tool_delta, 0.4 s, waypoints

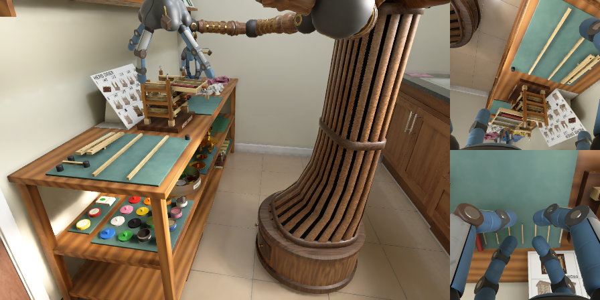R -196 307 1635, -1 100 0, -83 -1 -56, 38, tips 0 -29 179, 29 0 179, 0 29 179, -29 -1 179. L -161 115 782, -6 97 25, -54 18 -82, 180, tips 0 100 179, 146 0 157, 0 -99 179, -146 0 158. Base. Camera 1302, 0 44 90, 100 0 0

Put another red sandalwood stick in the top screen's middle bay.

R366481565501500499500t500500500i499500500m500500500r500500500 L500500500500500500501i500500500m500500500 B500500500
